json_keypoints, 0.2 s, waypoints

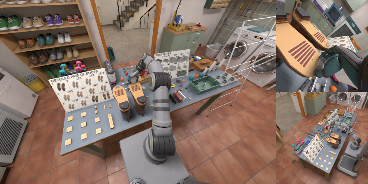R 546 -46 201, -1 3 -100, 3 100 3, 39, tips 11 12 104, 19 66 105, 3 62 105. Base. Head -22 50. Camera 12 130 740, 60 -24 -77, -37 -93 0
{"arm": {"points": [547.3, -49.4, 321.0, 545.1, -75.5, 200.3, 546.9, -16.6, 201.9], "thumb": [11.0, 12.3, 104.2], "index": [18.9, 65.7, 105.2], "middle": [2.9, 61.9, 105.0]}, "base": [0.0, 0.0, 0.000], "head": [-0.382, 0.872]}

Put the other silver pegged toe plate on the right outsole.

{"arm": {"points": [547.2, -49.5, 321.3, 545.0, -77.5, 200.5, 546.9, -14.8, 202.2], "thumb": [11.0, 10.3, 104.2], "index": [18.9, 68.3, 105.2], "middle": [2.9, 64.9, 105.0]}, "base": [0.0, 0.2, 0.000], "head": [-0.382, 0.871]}
